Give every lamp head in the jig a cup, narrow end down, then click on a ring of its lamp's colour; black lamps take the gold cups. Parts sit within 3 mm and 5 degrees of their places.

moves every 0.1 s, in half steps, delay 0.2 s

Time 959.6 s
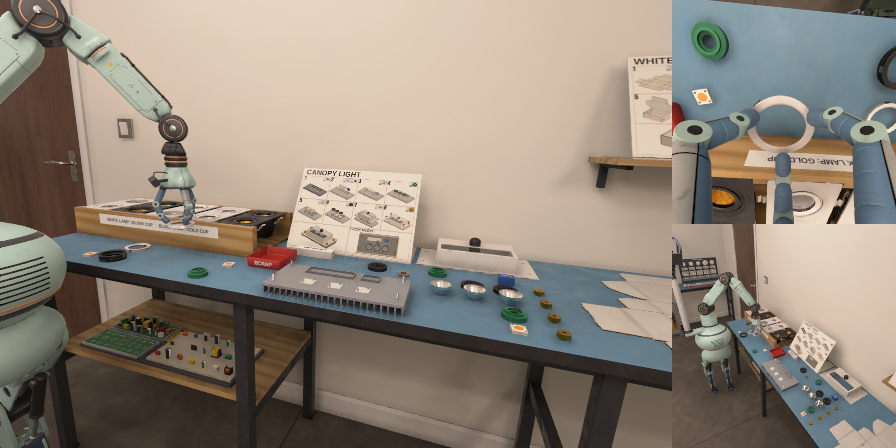C513 R390553500500600500429500571056t500464646i530517646m468518646e329432477

hold
hold
hold
R499500502
R494500513
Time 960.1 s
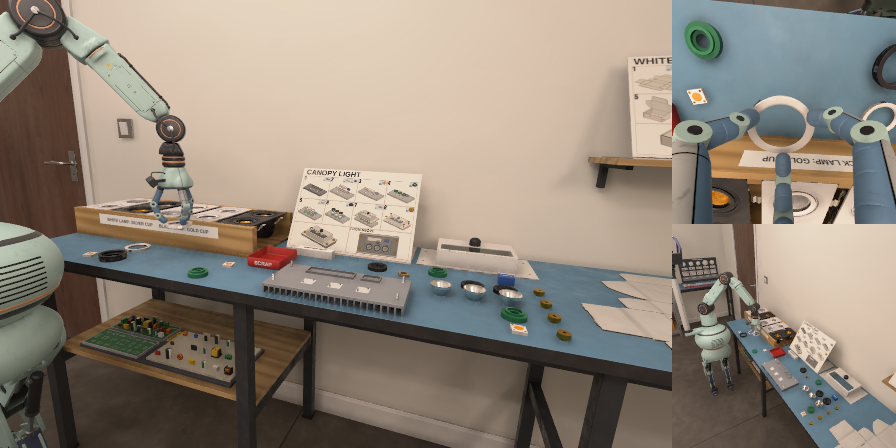C513 R388553500500600500429500571056t500464646i530517646m468517646e327432477

R487498529
R475496552
R463496576
R456496590
R454494594
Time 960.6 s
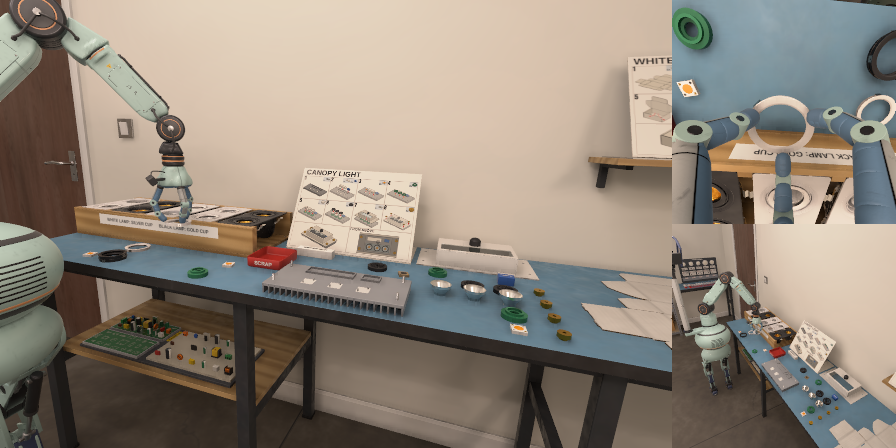C513 R385553507500600500429500571056t500464646i530517646m468518646e325432480

R454494594
R453494598
R452496600
R453496595
R456496590
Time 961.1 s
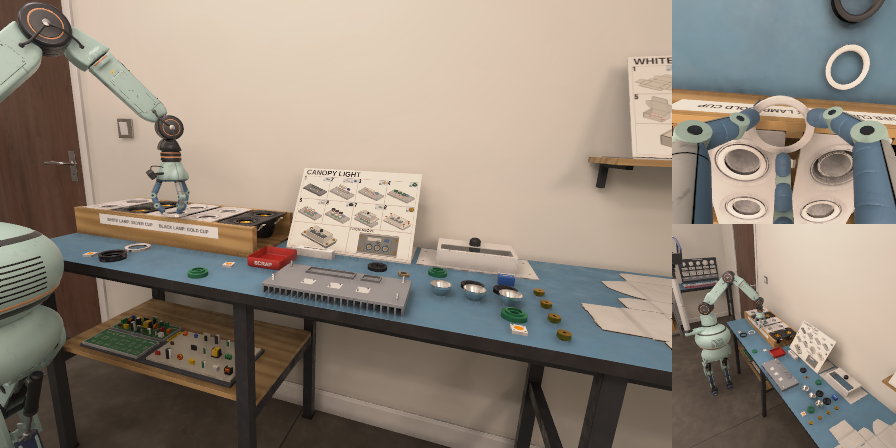C513 R373551533500600499429501571056t500464646i530517646m468517646e317434492

R461496582
R469496561
R481498538
R492500516
hold
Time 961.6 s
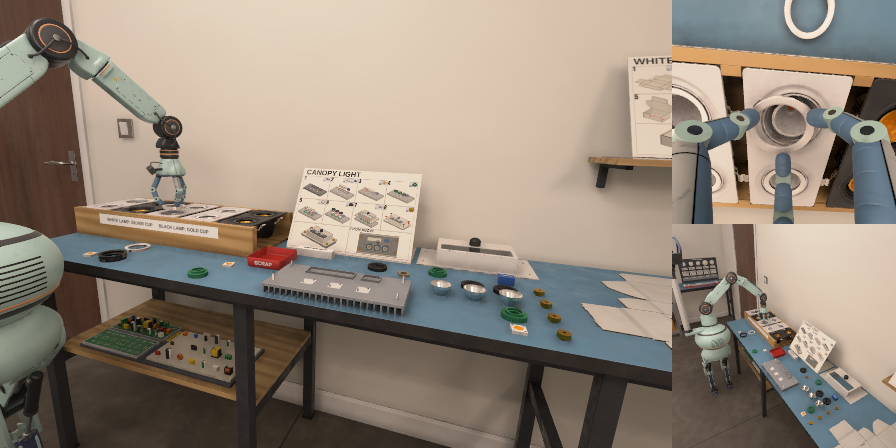C513 R361550556500600499429501571056t500464646i530517646m468517646e311439503

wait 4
R501500498
hold
hold
hold
R500502500
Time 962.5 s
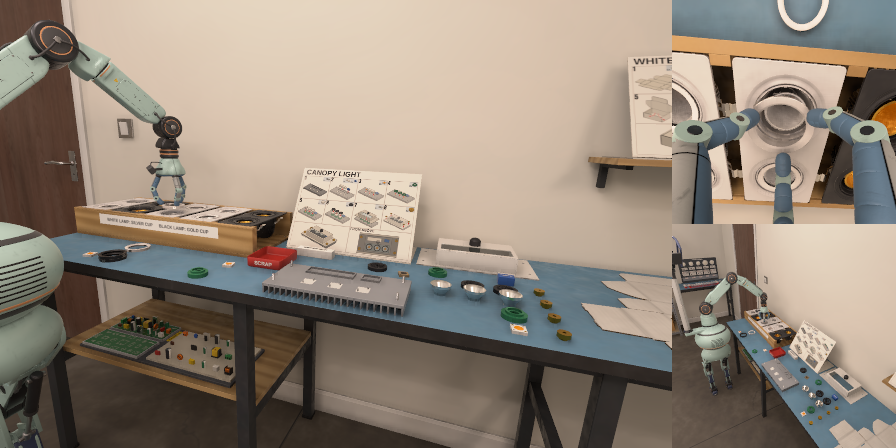C513 R360550558500600500429500571056t500464646i530517646m468517646e311439504

R499504502
R497508501
R496512500
R494516499
R494516501
R497516501
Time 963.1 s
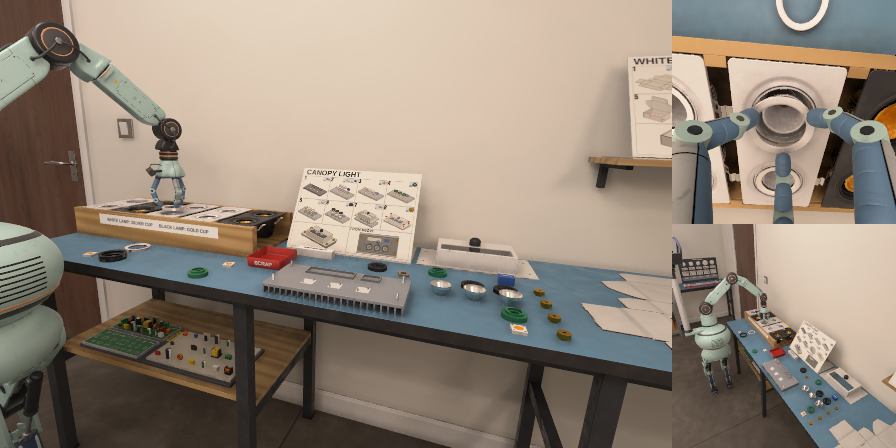C513 R360552558500600500429500571056t500464646i530517646m468517646e311440504

R498516499
R498512499
R500506500
hold
hold
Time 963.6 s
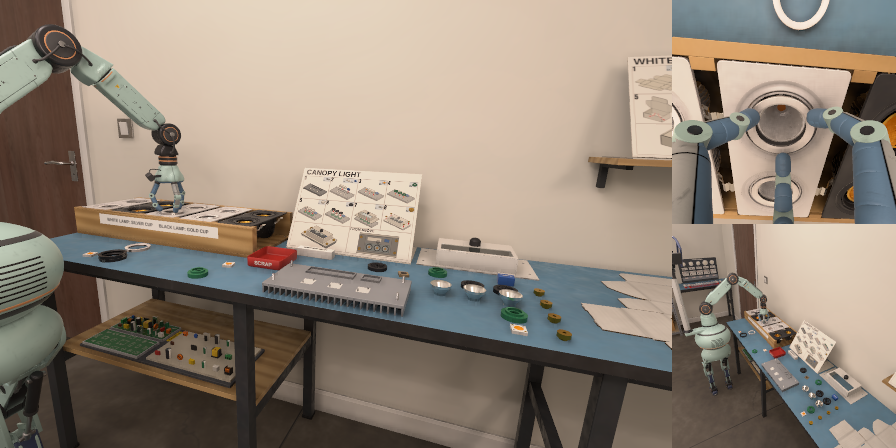C513 R359556558500600500429500571056t500464646i530517646m468517646e312441505

R500504500
R500506500
R500512500
R500516500
R500524500
R500532500
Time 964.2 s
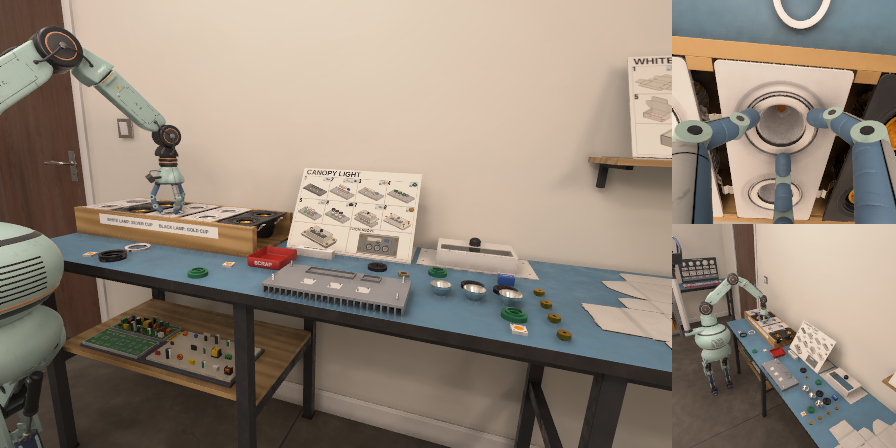C513 R359558558500600500429500571056t500464646i531517646m468518646e312442506

R500536500
R500540500
hold
hold
R500534500
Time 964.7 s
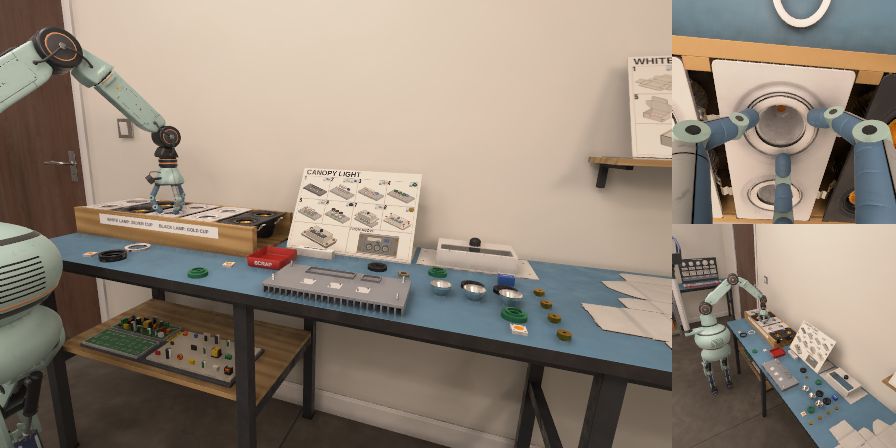C513 R359558558500600501429500571056t500463645i531517645m468517645e313443506

R500528500
R500518500
R500506500
R500500500
R500496500
hold
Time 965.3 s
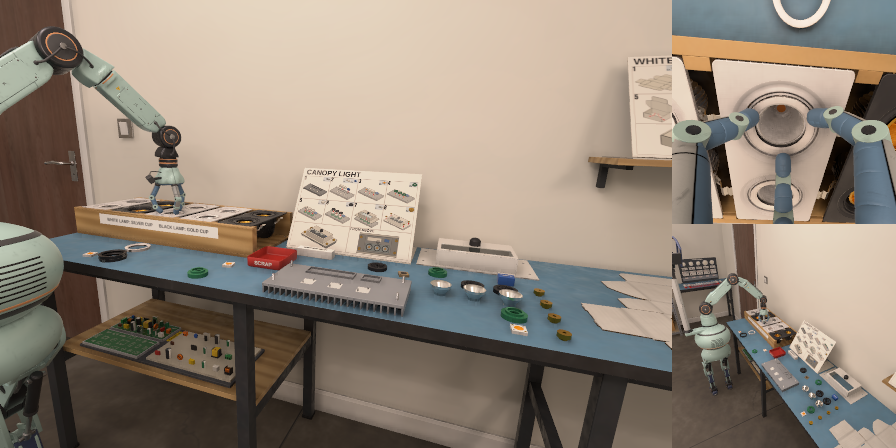C513 R359558558500600500429500571056t500463646i531517646m468517645e312442506

hold
hold
Rt500506499i491496498m510496498
Rt500502500i496499499m505498499
Rt500498500i502502500m500501500
Rt500497500i504503500m498502500
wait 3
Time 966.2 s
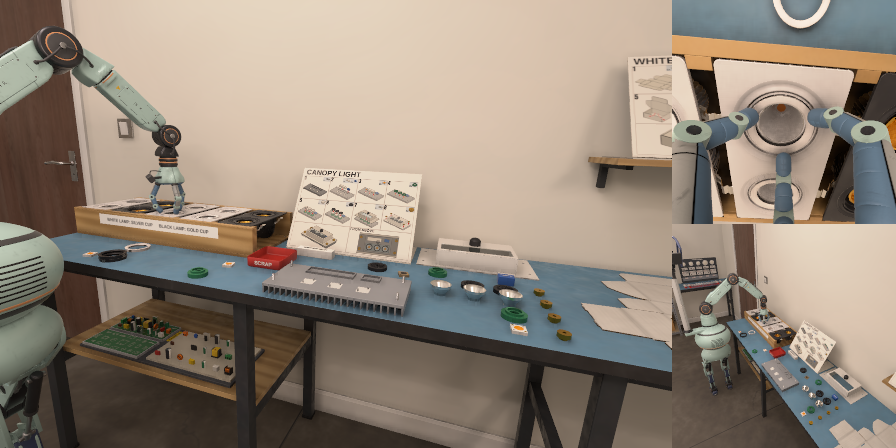C513 R359557558500600500429500571058t500462646i532518646m468518646e312442506

hold
R499498497i502502501
R498490496
R493482484i503502501
R489478465i501500500
R480482441i499499499
R472490419
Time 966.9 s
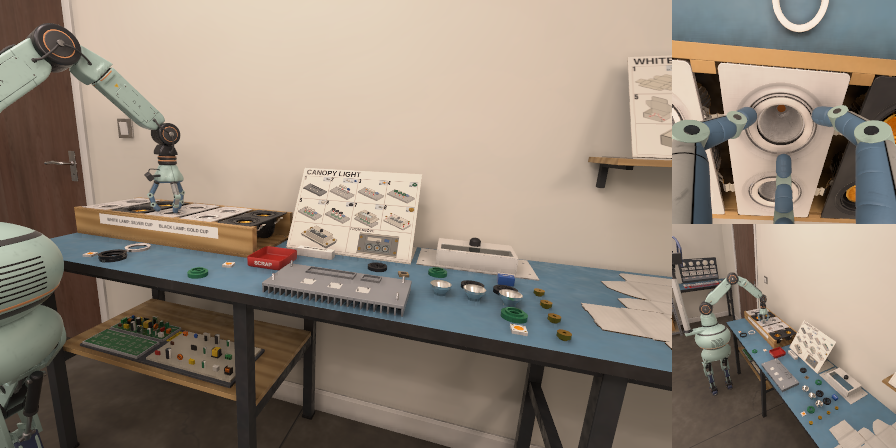C513 R358555556500600500429500571063t500461646i535521647m466519646e311440504

R468496407
R467498402
R467500402
R467500402
R467500405
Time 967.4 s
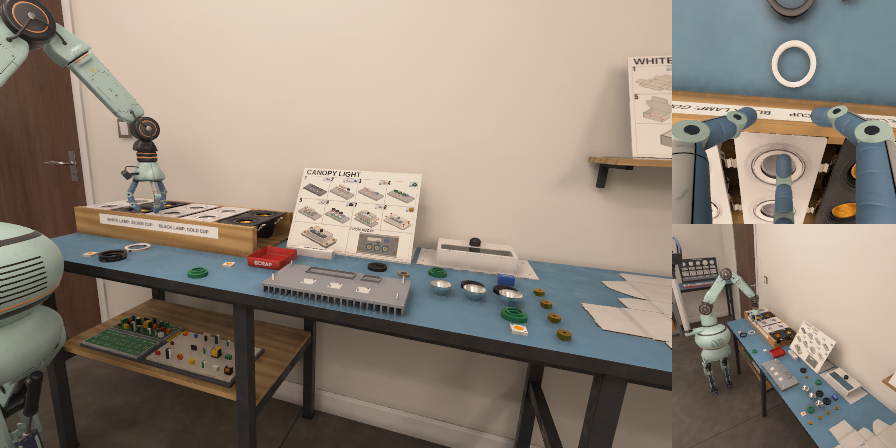C513 R351553534500600501429500571062t500461646i534520646m466519646e305428492

R467500405
R469506410
R473520422
R481538443
R489558468
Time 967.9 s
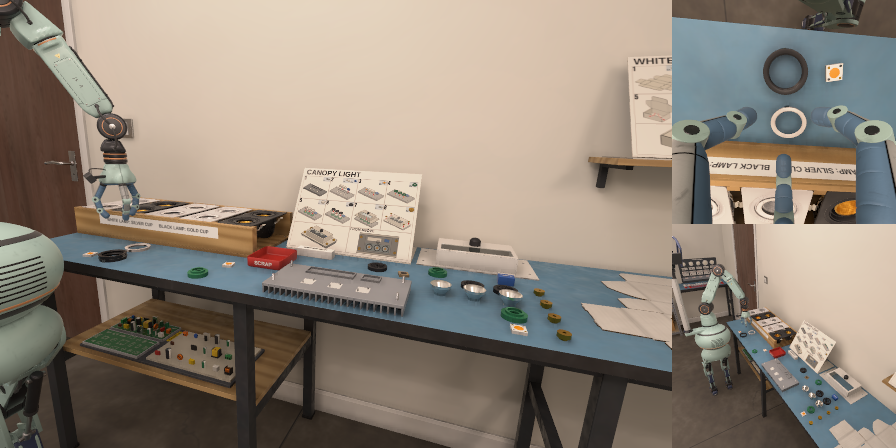C513 R342553508500600501429500571062t500461646i534520646m466519646e298420479

R496560488
R499546497
R498526499
R498510499
R500502500
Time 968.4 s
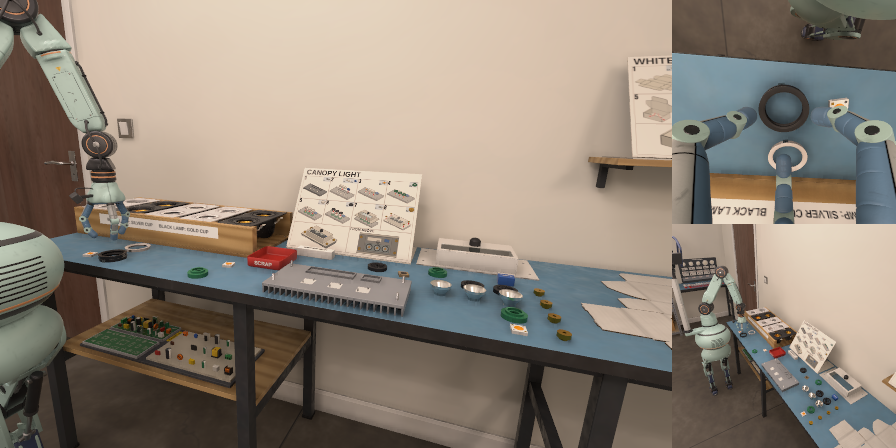C513 R339566500500600500429500571062t500461646i534520646m466519646e306424483

hold
hold
R502510501
R501524503
R500538504
R501544503
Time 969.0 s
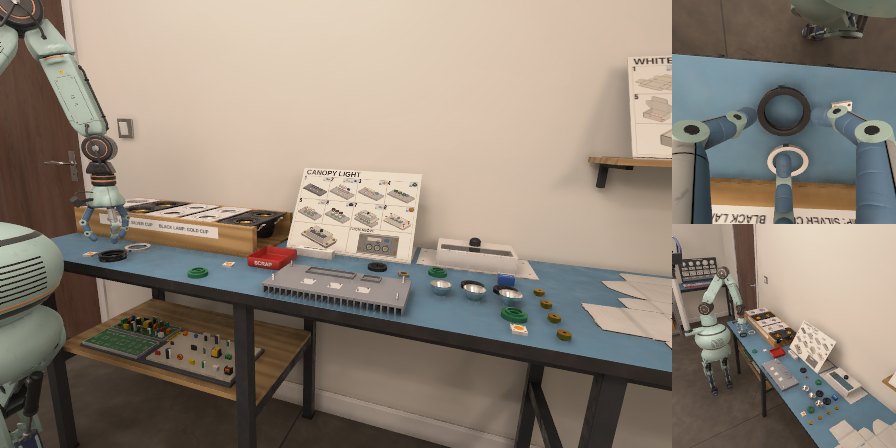C513 R339568499500600500429500571062t500461646i534520646m466519646e308425485

R500534500
R500522500
R500510500
R500504500
hold
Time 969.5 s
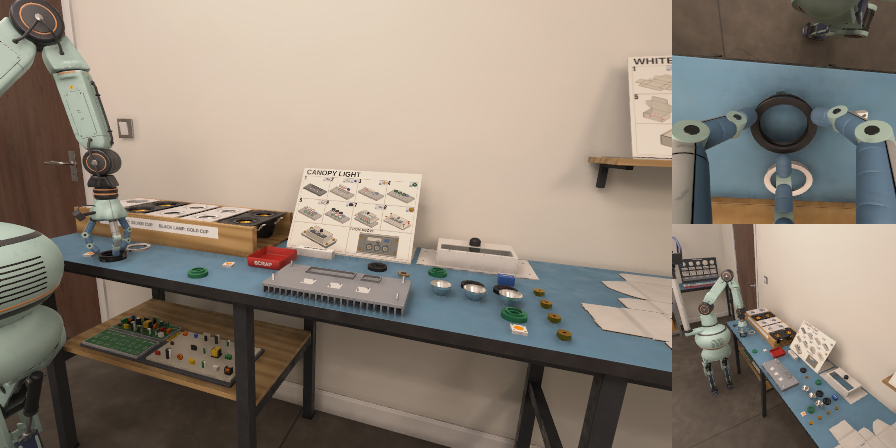C513 R339577500500600500429500571062t500461646i534520646m466519646e314431491

Rt500504501i496498501m504498501
hold
Rt500505500i501500500
Rt500502499i498499499m502499499
Rt500505498i493496498m506496498
Rt500507498i489493497m511494497
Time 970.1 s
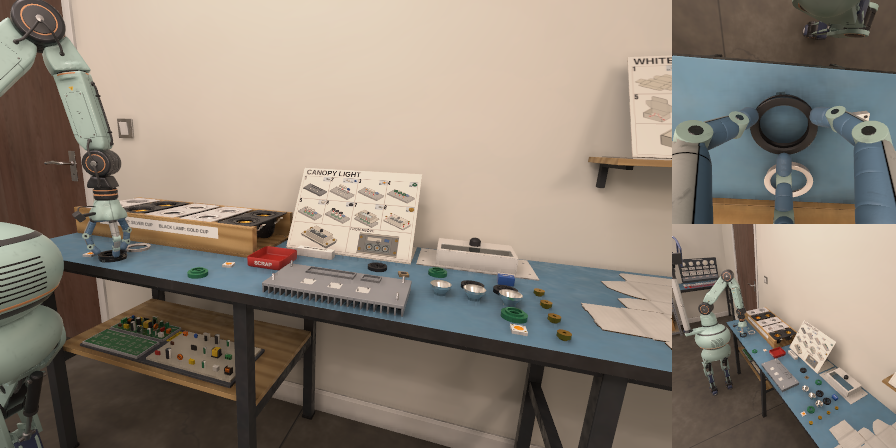C513 R339578500500600500429500571060t500462647i533519647m467519647e314431491

Rt500509498i488493497m512493497
hold
hold
R500492500
R500476500
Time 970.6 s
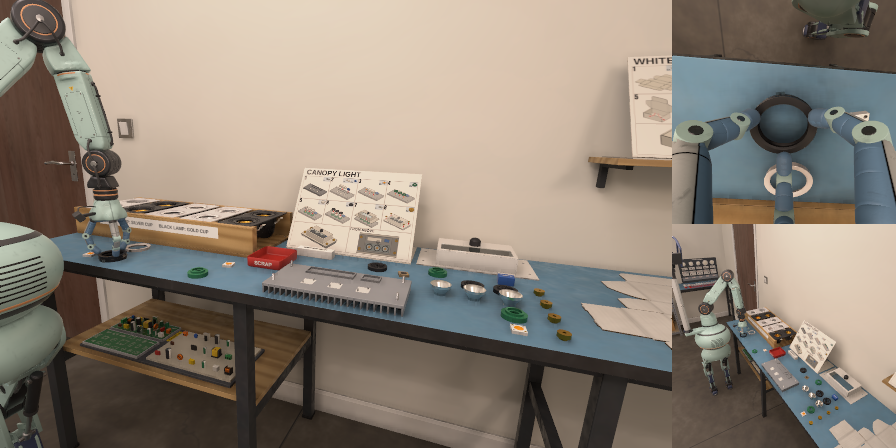C513 R339578500500600500429500571056t500464646i531518646m469518646e314431491

R500450500
R500424500
R497416508
R495418520
R490442546
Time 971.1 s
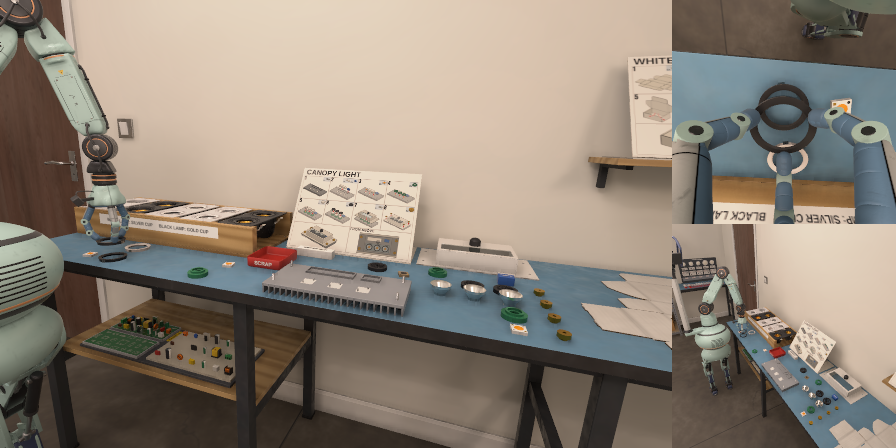C513 R339565500500600500429500571056t500464646i531518646m469518646e307425484

R486464572
R482482590
R481492599
R479496602
R479496602
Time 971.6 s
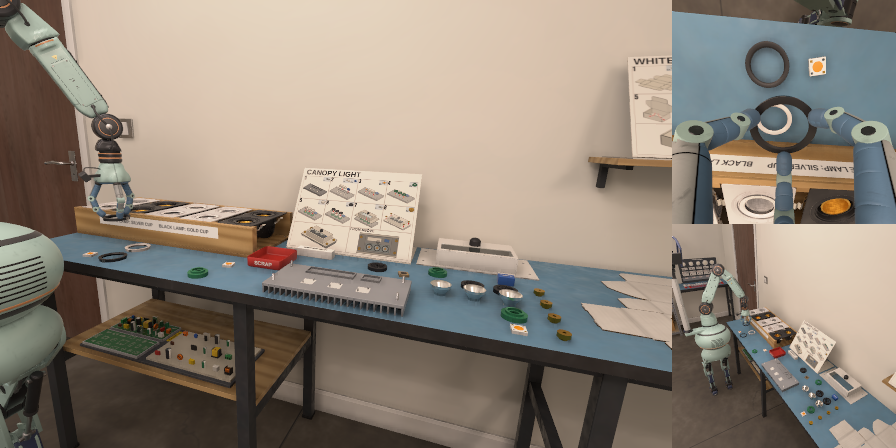C513 R335553518501600500429501571056t500464646i531518646m469518646e295420482

R478496604
R478496604
R480494605
R481494603
R481496596
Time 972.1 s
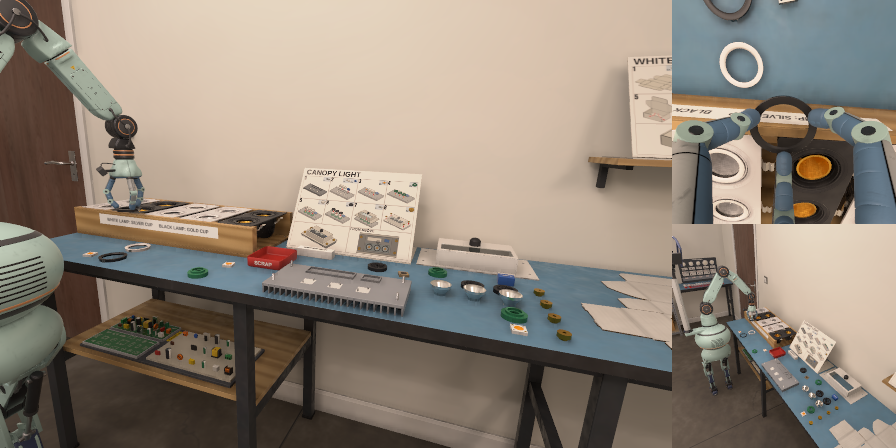C513 R330551546500600499429501571056t500464646i531518646m469518646e293426494

R481496587
R487496567
R492498540
R497500517
hold
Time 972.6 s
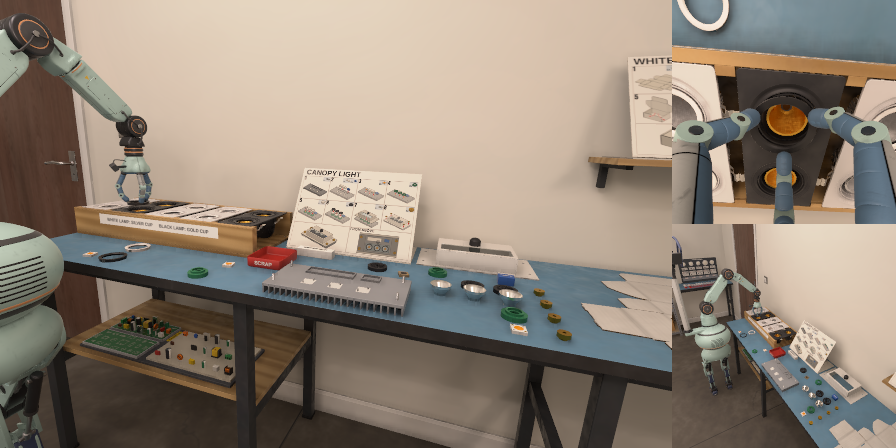C513 R325550569500600499429501571056t500464646i531518646m469518646e292435506

R500500500
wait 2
R500504500
R502510501
R501516503
R501522503
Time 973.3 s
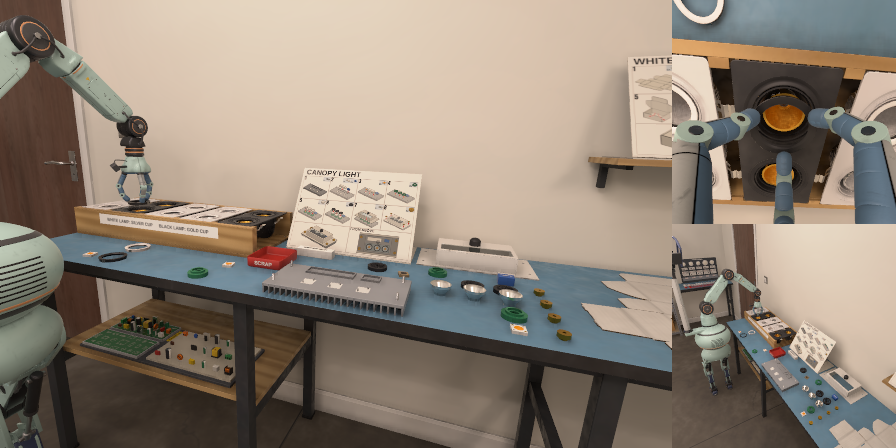C513 R325551570500600500429500571056t500464646i531518646m469518646e292436507

R499522502
R500518500
R500512500
R500508500
hold
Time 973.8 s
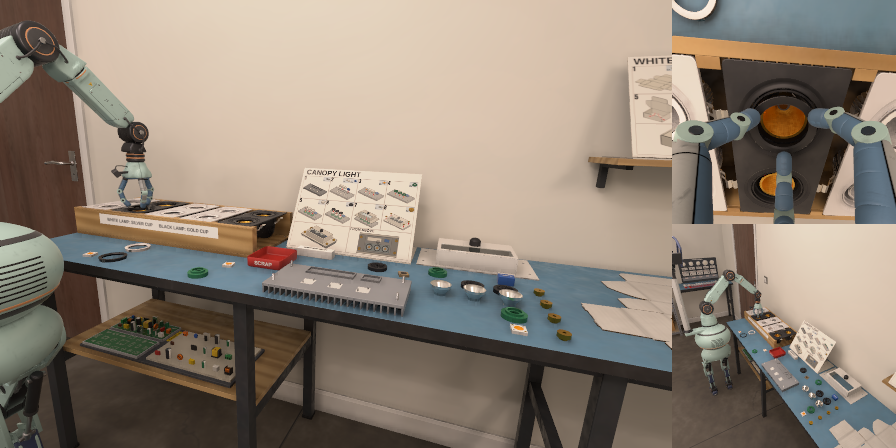C513 R325556570500600500429500571056t500464646i531518646m469518646e293438510

hold
hold
R500502500
R500506500
R500512500
R500516500
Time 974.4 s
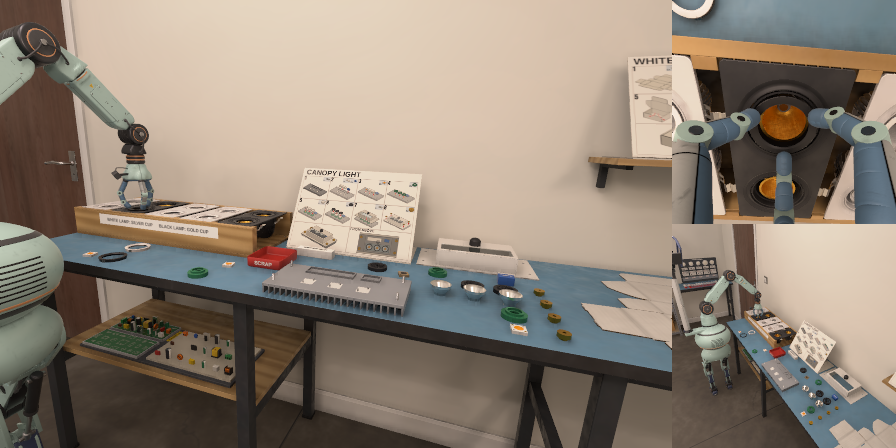C513 R325557570500600500429500571056t500464646i531518646m469518646e293439510

R500524500
R500532500
R500536500
R500540500
hold
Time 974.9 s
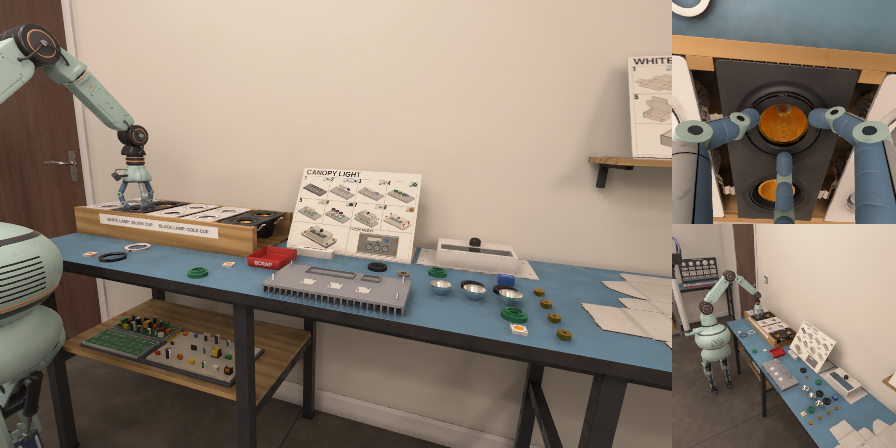C513 R325558570500600501429500571056t500464646i531518645m470518646e293440511

hold
R501534498
R501528498
R501518498
R501508498
R500500500
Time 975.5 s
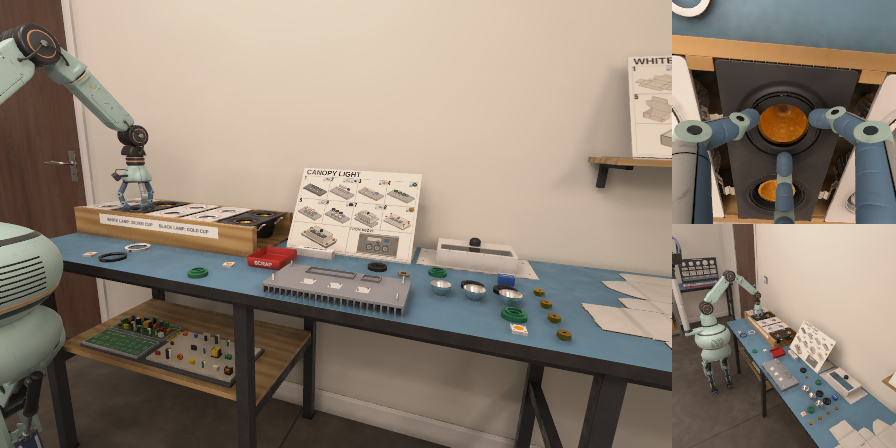C513 R325558570500600501429500571056t500464646i531519645m470518645e293440511

R500498500
R500496500
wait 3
Rt500508498i490493497m509494497
R500500500t500503499i495497499m504497499
Rt500498500i501500500m498500500
Rt500496500i503501500m496502500
Ri504502500m495502500
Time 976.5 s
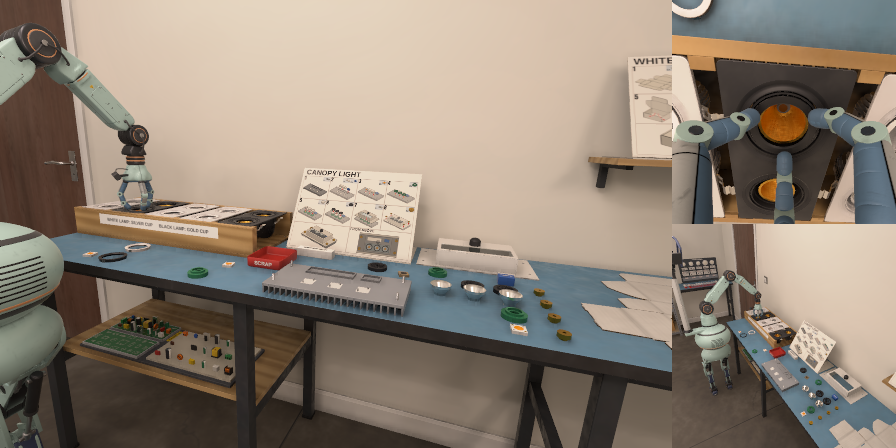C513 R325558570500600500429500571056t500464646i531518646m470518646e293439510

Ri503501500m497501500
hold
hold
R500496500m499501500
R500486500
R503472492
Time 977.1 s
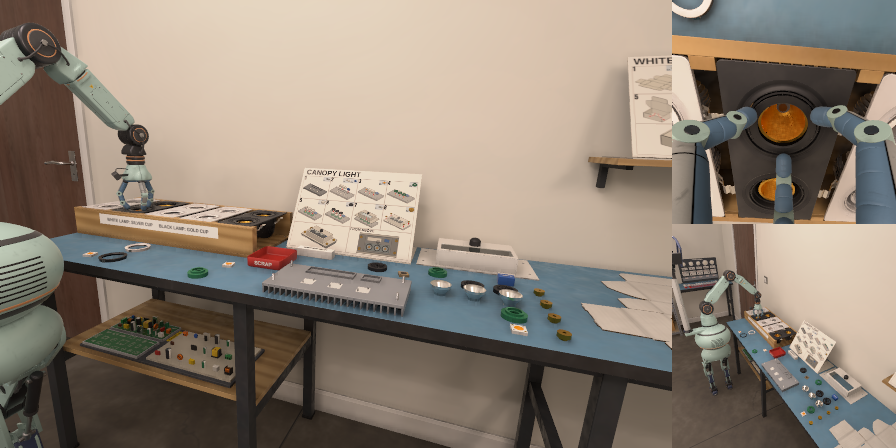C513 R325557570500600500429500571062t500461646i534519646m466519646e293439510

R505460477
R510464454
R515480430
R518498410
R520506399
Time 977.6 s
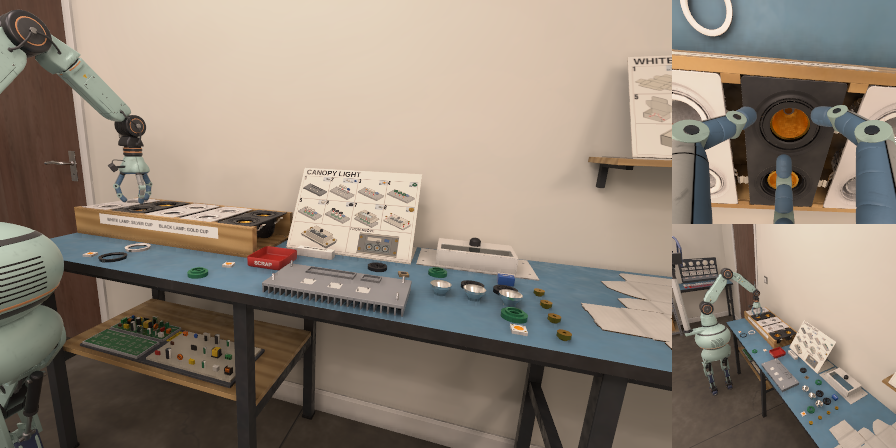C513 R326549563500600501429500571063t500460646i534519646m465520646e292434504

R522510396
R522510396
R522510396
R520510395
R521510398
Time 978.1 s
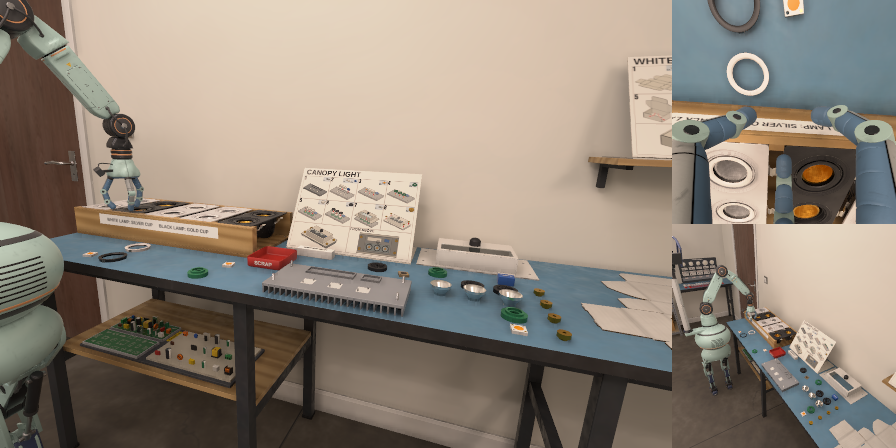C513 R332551535500600501429499571063t500460646i534519646m465520646e293425491

R522510396
R521516402
R518526414
R512544435
R507562462
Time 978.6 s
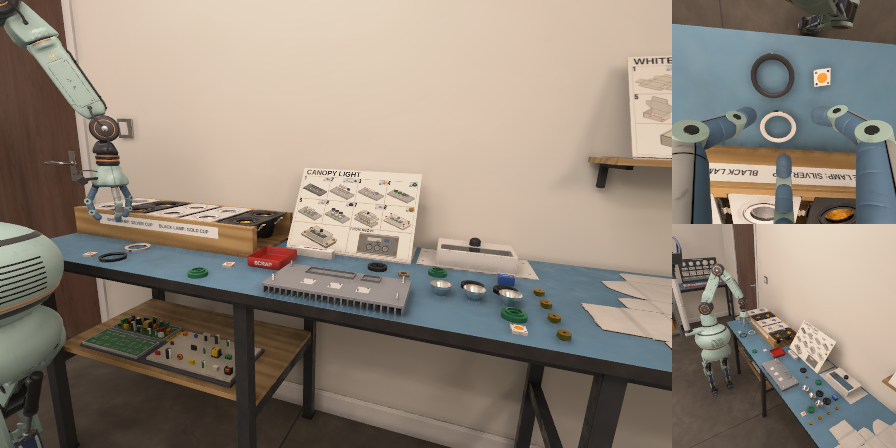C513 R338555507500600501429499571063t500460646i534519646m465520646e296420480

R503564483
R502548497
R500530500
R500512500
hold
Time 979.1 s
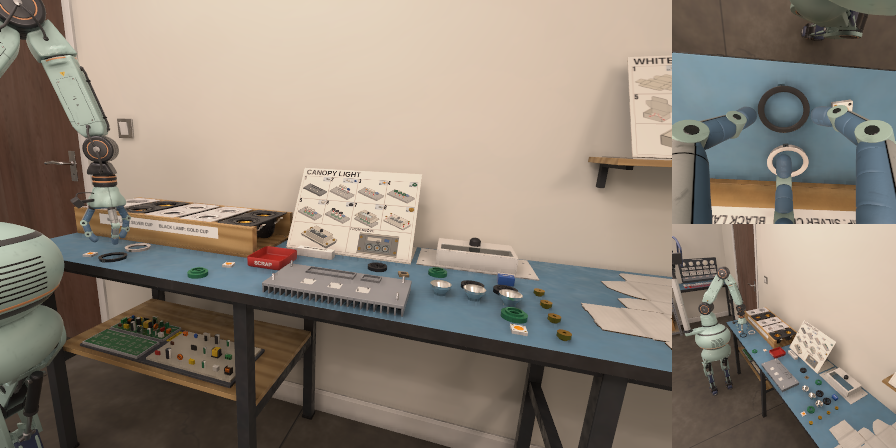C513 R339569500500600500429500571063t500460646i534519646m465520646e308425485

hold
R499510502
R499524502
R501538503
R502544501
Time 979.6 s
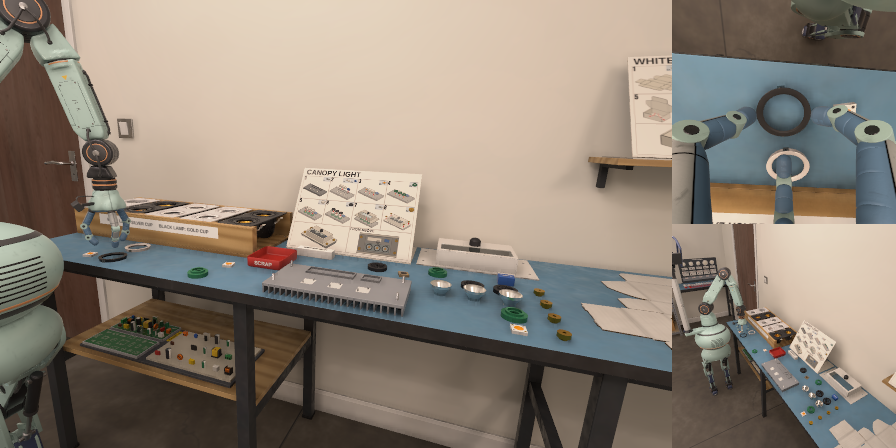C513 R339571500500600500429500571063t500460646i534519646m465520646e309427487

R500538500
R500522500
R500510500
hold
hold
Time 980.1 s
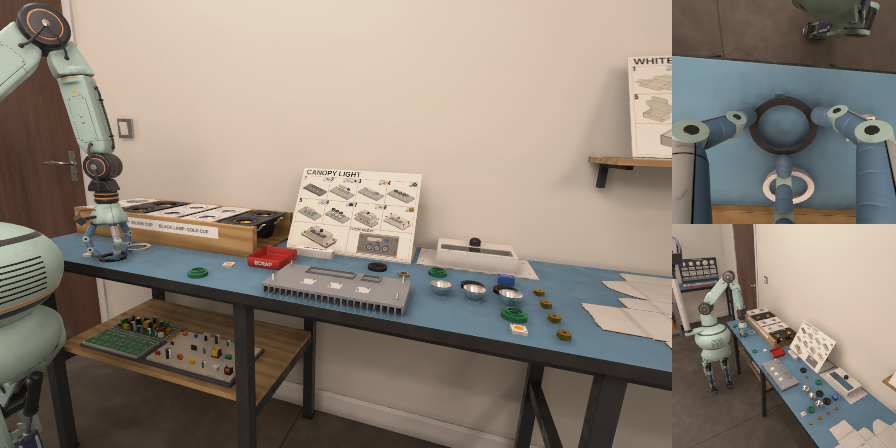C513 R339580500500600500429500571064t500460646i534519646m465520646e316433493

Rt500501500i498500500m501499500
Rt500504499i494497499m506497499
Rt500506499i493496499m507496499
Ri493496499m507496499
Rt500506499i492495498m508495498
Rt500506499i491495498m509495498
Rt500506499i490495498m510495498
R500502500i489494498
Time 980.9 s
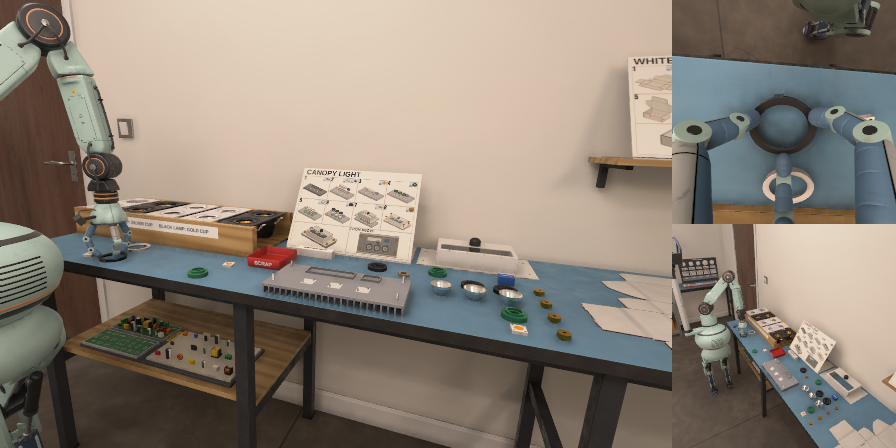C513 R339580500500600500429500571056t500465645i532518646m468518646e316433493

R500492500
R500474500
R500444500
R499418502
R498412511
